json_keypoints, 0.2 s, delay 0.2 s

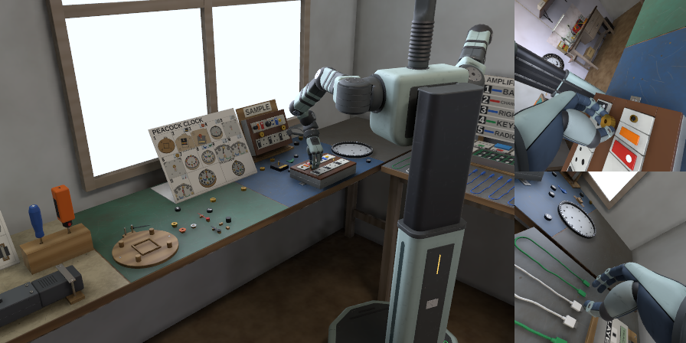R 416 -409 114, 1 0 -100, 98 20 1, 25, tips 13 21 104, 20 58 106, 5 58 105, -8 34 56. L 434 162 65, -1 0 -100, 100 -6 -1, 15, tips 13 -26 104, 18 -55 105, 5 -51 104, -9 -36 47. Base. Camera -1131 944 800, 87 -30 -40, -33 -94 -2
{"right": {"points": [414.3, -408.8, 234.4, 393.8, -413.7, 114.2, 437.6, -404.9, 114.7], "thumb": [13.2, 20.7, 104.2], "index": [20.0, 57.8, 105.8], "middle": [4.9, 58.2, 105.2], "ring": [-8.2, 33.9, 55.7]}, "left": {"points": [435.5, 162.4, 185.2, 451.4, 160.9, 65.0, 416.8, 163.0, 65.4], "thumb": [13.4, -25.7, 103.7], "index": [18.4, -54.6, 105.2], "middle": [4.6, -51.3, 103.8], "ring": [-9.1, -35.8, 46.9]}, "base": [0.0, 0.0, 0.000]}

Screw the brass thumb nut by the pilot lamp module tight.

{"right": {"points": [414.1, -408.2, 234.6, 393.4, -413.4, 114.4, 437.7, -404.5, 114.8], "thumb": [13.0, 20.6, 104.2], "index": [20.0, 57.7, 105.9], "middle": [5.1, 57.9, 105.4], "ring": [-8.1, 33.9, 55.8]}, "left": {"points": [435.3, 165.1, 185.8, 452.5, 164.3, 65.6, 415.6, 166.2, 66.0], "thumb": [14.9, -24.4, 103.7], "index": [18.4, -55.6, 105.2], "middle": [4.5, -52.3, 104.0], "ring": [-9.1, -35.9, 46.8]}, "base": [-0.1, 0.0, 0.000]}
